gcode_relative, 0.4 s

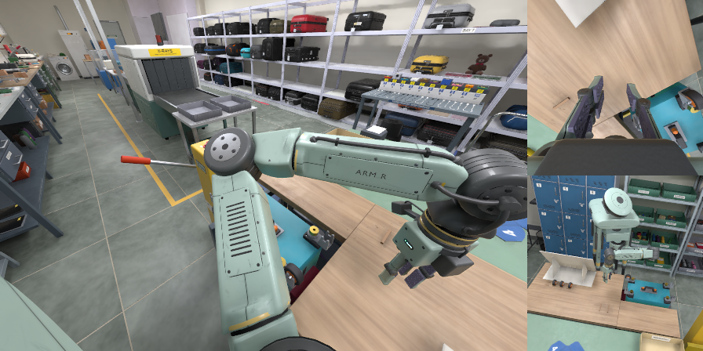R 509 -138 114, -1 1 -100, -55 84 1, 38. Base. Head 26 37. Camera 234 38 501, 72 35 -60, 44 -90 0

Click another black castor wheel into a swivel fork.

G91 G1 X-2.5 Y-94.2 Z-1.0 A-0.1 B-0.1 C-12.3 S38.2
